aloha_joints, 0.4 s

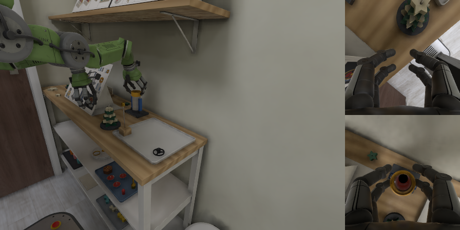R joints -21 1 66 30 23 -80 114, 640 22 138, 45 17 -88, 36 -93 0, 40, tips 18 -28 147, 18 28 147, -18 32 147, -18 -31 147. L joints -16 -48 76 74 44 -115 95, 391 84 100, 11 -13 -98, -77 -64 0, 27, tips 18 21 147, 18 -21 147, -18 -21 147, -18 22 147. Torso joints 776. Base. Camera 19 -691 403, 74 54 -40, 61 -79 7
[-0.279, -0.832, 1.322, 1.299, 0.767, -2.013, 1.657, 0.21, 0.018, 0.021, 0.147, 0.018, -0.021, 0.147, -0.018, -0.021, 0.147, -0.018, 0.022, 0.147, -0.374, 0.016, 1.146, 0.523, 0.395, -1.397, 1.981, 0.32, 0.018, -0.028, 0.147, 0.018, 0.028, 0.147, -0.018, 0.032, 0.147, -0.018, -0.031, 0.147, 0.776, 0.000, 0.000, 0.000]

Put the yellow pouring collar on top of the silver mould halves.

[-0.278, -0.830, 1.321, 1.298, 0.767, -2.013, 1.657, 0.21, 0.018, 0.021, 0.147, 0.018, -0.022, 0.147, -0.018, -0.022, 0.147, -0.018, 0.022, 0.146, -0.375, 0.020, 1.133, 0.520, 0.389, -1.382, 1.976, 0.32, 0.018, -0.028, 0.146, 0.018, 0.028, 0.147, -0.018, 0.000, 0.136, -0.018, 0.000, 0.136, 0.776, 0.000, 0.000, 0.000]
